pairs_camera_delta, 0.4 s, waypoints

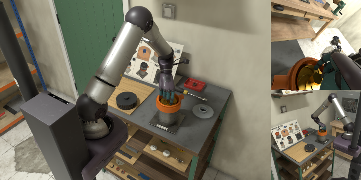R 176 45 1120, 4 79 62, 0 62 -79, 32, tips 7 14 124, 18 78 125, 6 44 75, -10 40 66, -21 39 60. Base. Camera 896, -4 -78 -62

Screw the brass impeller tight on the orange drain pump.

position x=-2 y=+1 z=+1 rotation rx=+0.9 ry=+12.2 rz=+10.3 grip=+1 thumb thumb_x=+16 thumb_y=+1 thumb_z=+1 index index_x=-5 index_y=+3 index_z=+0 middle middle_x=+0 middle_y=+0 middle_z=+0 ring ring_x=+0 ring_y=+0 ring_z=+0 little little_x=+0 little_y=+0 little_z=+0 | base forward=-1 left=+1 turn_left=+0.0
